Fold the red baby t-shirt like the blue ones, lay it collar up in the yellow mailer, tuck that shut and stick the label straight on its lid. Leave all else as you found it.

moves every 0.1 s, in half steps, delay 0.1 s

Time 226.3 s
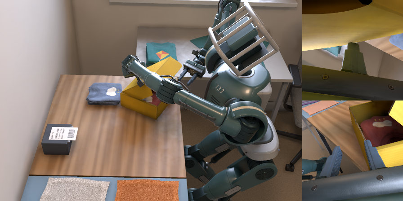C542 R549783609442526423419494559048e604699665 L491775608517577561404526494000e522719513

hold
hold
hold
R498502501
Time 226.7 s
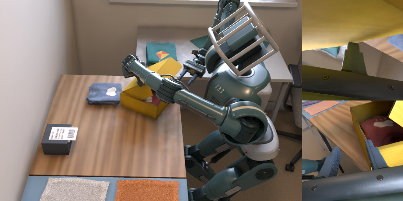C542 R549783609442526423419495559048e604699665 L491775608516578560404525492000e522718513

R498498501500500497460
R498498501500500497460
R500500500500500497460
R501500502502500499465
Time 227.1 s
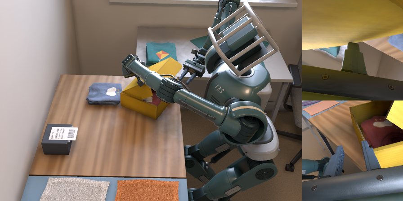C542 R548783609443528423419496559025e604698664 L491775608516578560404526492000e523718513

R501500502500500500500
hold
hold
hold
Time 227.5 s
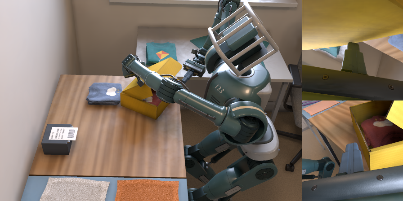C542 R549783609443528423419496559000e604698664 L491775608516578560404526492000e523718513

hold
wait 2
R491514494500500497500
R482526486501502494500
R478532484500502493500
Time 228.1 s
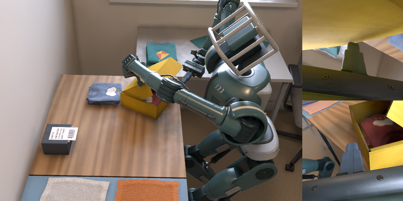C542 R547786608443529423419497559000e603701666 L491775608516578560404526492000e522718513

R477530487500502493500
R479520496 L500504500
R480508507 L502506499
R489500521502496499500 L502508499
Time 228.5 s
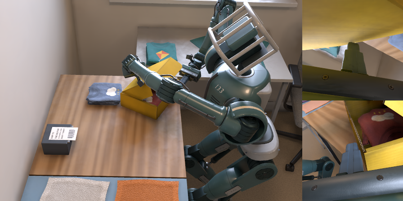C542 R542790607443530424420500560000e601706669 L491775608516578560404525492000e522718513

R495500529502492499500 L504510499
R496500534500492500500
R494500535500492500500 L504508499
R494502535500490500500
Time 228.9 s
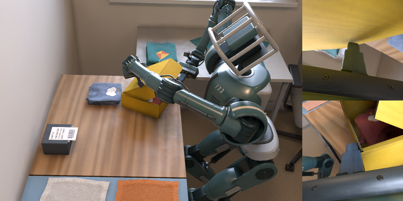C542 R541790613448531420416500555000e599704669 L491776608515578560404525492000e522718513

R491502534500490500500
R491502534500492500500
R491500532500492500500
R493500520
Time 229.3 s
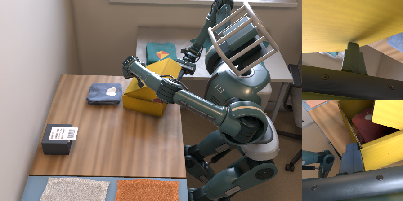C542 R540790620454531417413500549000e597705669 L491777608516578560404525492000e522719513

hold
hold
hold
R493500508500498500500
R488500514500496500500
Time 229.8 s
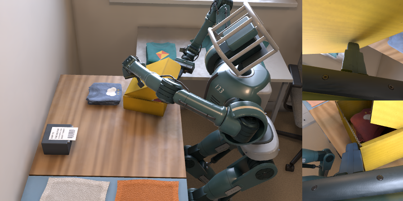C542 R540790621454531417412500548000e596705669 L492777608516578560404525492000e522719513

R485500519500494500500e485504504
R486500521500494500500e480504503
R487500520500494500500e481502502
R486502518500492500500e480506503
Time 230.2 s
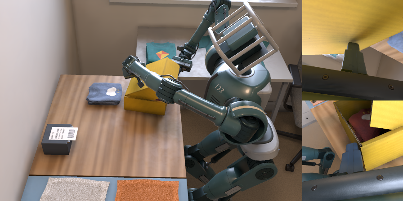C542 R537790625458531415410500544000e593705670 L492777608516578560404525492000e522718513

R485502519500492500500e480506503
R483502521500494500500e481506502
R485502519500494500500e481508502
R485502517500494500500e484508502
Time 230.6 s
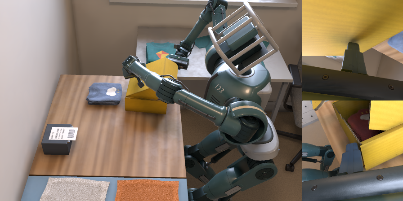C542 R534790629464531412408500538000e589707670 L492777608516578560404525492000e522719513

R490500510500496500500e488504501
hold
hold
hold
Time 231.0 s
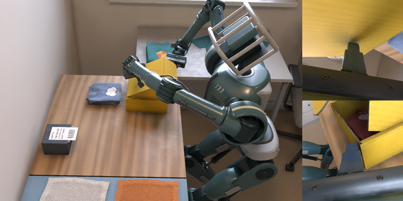C542 R533790631466531411407500536000e587708670 L492777608516578560404525492000e522719513

R509494511e494488495 L491502502502510499512
R514488522500500500540e487478490 L484502502505516496525
R516486528500500500540e489478489 L483504501506506495500
R518484527500500500540 L484504499508494497524
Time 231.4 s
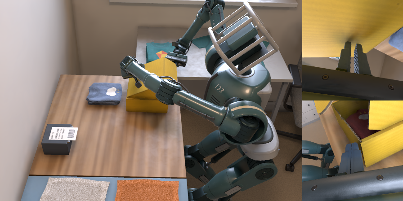C542 R534788634466531411407500536008e585704669 L490777608521577560404527499017e522724515

R519484528501500502540 L485504497508486497500
R519482525501500502540 L485504497508484497519
R524468512503498498540 L484506495509484498500
R528454501508496497540 L485506494509486498516
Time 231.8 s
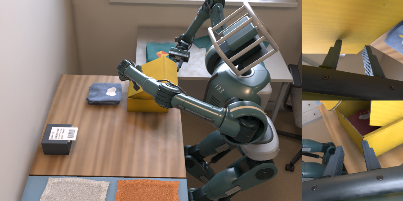C542 R539784639466531411407500536044e586699666 L487778607517573566405530492050e520724510

R531446494510496497540 L484506492506486498500
R532446493510496497540 L485506494506486498515
R532446493509496496533 L485506494507484500500
R532446493509496496500 L490504493507486500500
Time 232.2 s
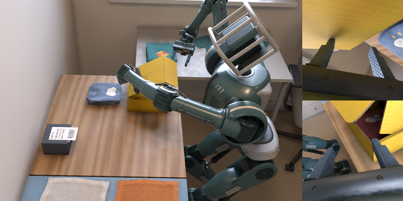C542 R545773638469539413406499534080e588685656 L483779606511569572407532483074e518724506

R532446493508496497500 L492502496
R528450494509496498500 L496500498500498500500
R518470497
R507488500502498499500 L500500500
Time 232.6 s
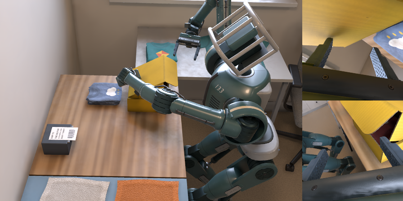C542 R552762637472546416405499531100e591676646 L482780605508567574408533479074e518724504

hold
R500502500
L500502500499498498500
L501506502499496488500
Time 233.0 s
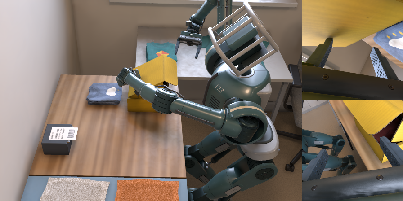C542 R552762637473546415405500531100e591676646 L482780605508567574408533479074e518724504

L502510503499496478491
L507512502499498473500
L508510501499498473500
L510508500497500477500
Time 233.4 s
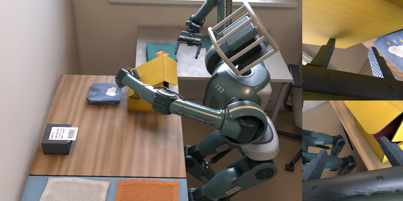C542 R552762637473546415405500531100e591676646 L483781605516565574415547477065e518729507

L508508501498500481500
L507506502499502488500
hold
L503500500500500500500
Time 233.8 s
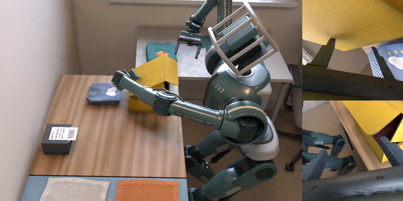C542 R552762637473546415405500531100e591676646 L484782605524564573421557477065e519732510

hold
hold
R496484488e538498496
R492472473e578500496
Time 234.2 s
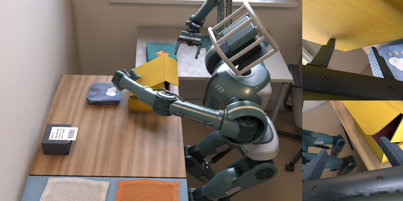C542 R552762637473546415405500531100e593676646 L484782605524564573421557477065e518732509

R494476459500498500500e582506498 L500500500
R496492452e566512500
R496500448e551512501
R497502450e537510499
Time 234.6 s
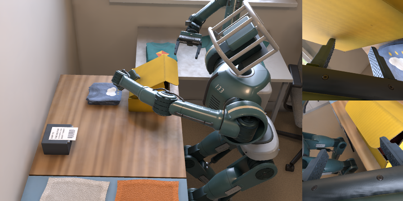C542 R551758628473546415405500530100e608678645 L484782605524564573421557477065e519732509

R499502468e520506500
Re506502501
hold
hold
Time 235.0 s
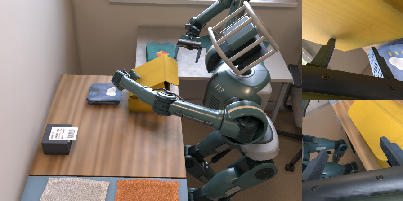C542 R551758622473546415405500530100e611678645 L484782605524564573421557477065e519732509

hold
hold
R501500502498500501500
hold
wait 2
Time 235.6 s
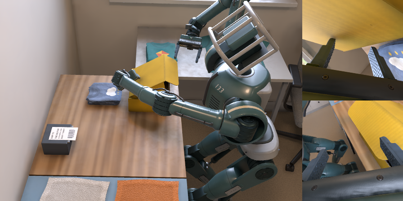C542 R551758623473545415405499530100e611678646 L484782605524564573421557477065e519732509

R497502477
R494506456499502498500e513504497
R494506446500502497500e519508498
R496504448e519506498
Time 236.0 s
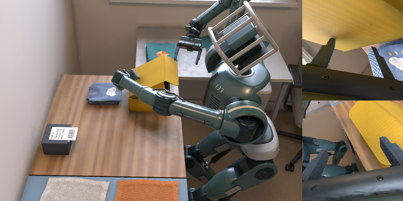C542 R550759616473545415405500531100e613679645 L484782605524564573421557477065e519732509

R499504456e513504500
R498508464e505504504
R496510468e498504507
R494512469e493504510
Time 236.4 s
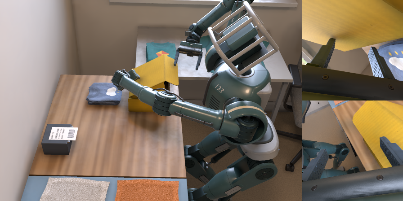C542 R549760607473545415405501531100e614680646 L484782605524564573421557477065e519732509

R493518480e488506517
R492524493e484514522
R490524500e484516525
R488524501
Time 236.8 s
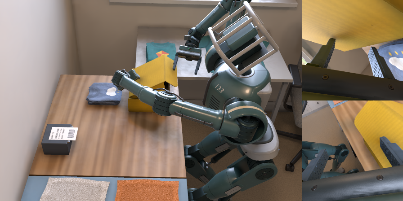C542 R548764604473545415405500531100e611683650 L484782605524564573421557477065e519732509

R486524501
R484524502502500499500e469510519
R481524502e461504515
R478524501e463510518
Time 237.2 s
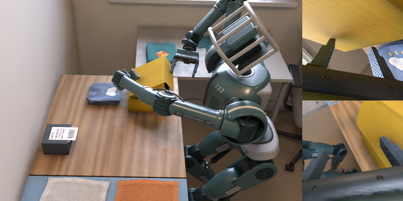C542 R545769604473546415405500530099e605685655 L484782605524564573421557477065e519732509

R478520501e469514519
R478518501e471512515
R478514501e471508512
R480512500e474506509
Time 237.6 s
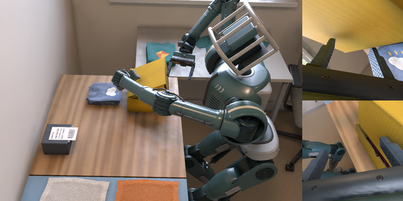C542 R540773604473546415405500530099e598688658 L484782605524564573421556476065e519732509

R487508500e484504505
hold
hold
hold
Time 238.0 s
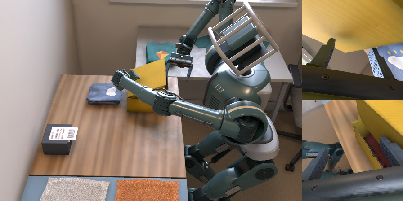C542 R538774604473545415405500530099e597688659 L484782605523564573421556476065e519732509

R500506500 L504506502
R503510500e487498500 L504510502
R503514500e482496499 L504514502
R503516500e482498499 L506516501
R506516501e484502502 L508516501
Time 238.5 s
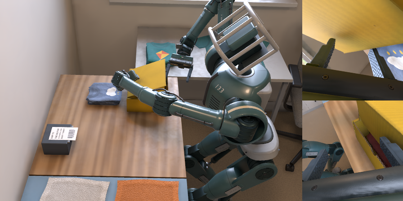C542 R539776604473545415405500531099e594688659 L483784605523564574421556476065e519733509

R506516501e484500502 L508514501
R504514499e484500499 L508514501
R504512499e486500498 L508514501
R507506500e493496498 L508512501
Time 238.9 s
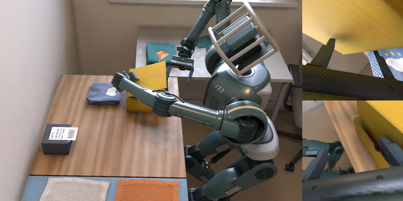C542 R541779604473545415405500531099e591689659 L483785605523564574421556476065e518734509

R512502499 L508512501
R514498499
R516494498
R512494499
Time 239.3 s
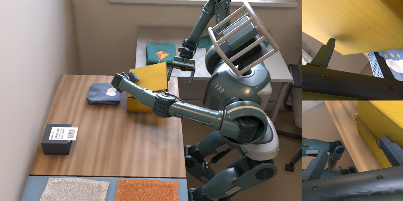C542 R543780604473546415405500531100e591687658 L484786605523563574421557477065e518734509

hold
hold
hold
R500482500504498499460
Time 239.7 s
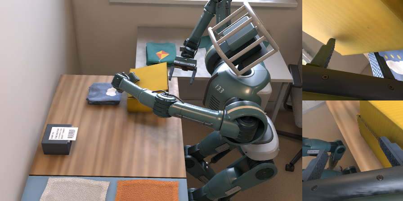C542 R544779604473546415405501531100e592687657 L484786605524563574421557477065e518734509

R498466501509498498460
R498458501512498496460
R497458502512498496460e520454447
R497456502510496497460e544472462
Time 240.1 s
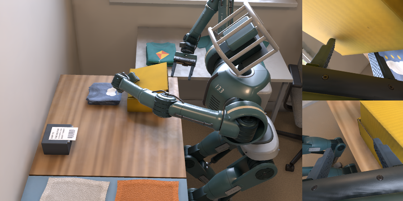C542 R544771605476553419404500529068e595677647 L484786605524563574421557477065e518734510

R494460502509496498460e561492484
R481476502509498498460e534504499
R464494502509498498460e492506509
R455502504506498498460
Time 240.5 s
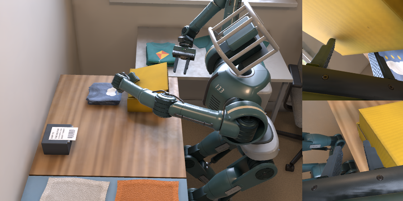C542 R540765605478559422404500527032e601676645 L484786605524563574421557477065e518734509

R455504504506498498500
R457504503506500498500
R457504503506500498500
R455502504507500500500
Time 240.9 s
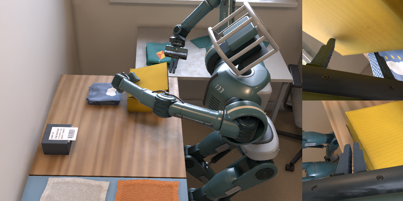C542 R530766605480563425403500526000e592676646 L484786605524563574421557477065e518734510

R455502504507498500500
R455502504506498498500
R460502503506498498500
R474502502
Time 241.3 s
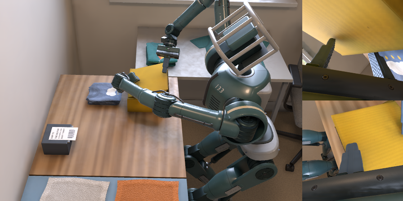C542 R521766606482567428403500525000e584676645 L484786605524563574421557477065e518734510

hold
hold
hold
R502506499 L498486501497502510500
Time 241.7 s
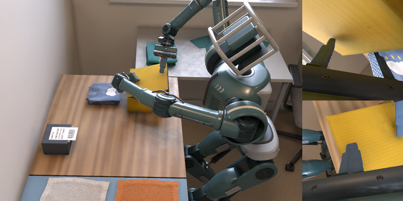C542 R520767606482567428403500525000e583676645 L484786605524563574421557477065e518734510

R504512499500502500500 L496464501497502515500
R506514501 L493448500496502518500
R504512499 L494452495496502518485
R503512500 L485470474495502524500
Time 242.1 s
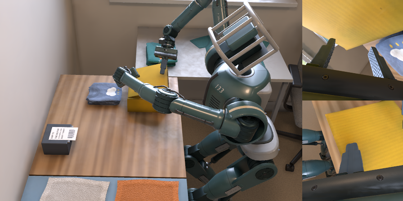C542 R521769606481567428403500525000e582677647 L483777605517568572415547477065e519726508

R503514500 L478488451496502531500
R503514500 L474496439496502534500
R503514500 L474496439494502535500
R503512500 L473496438494502535500
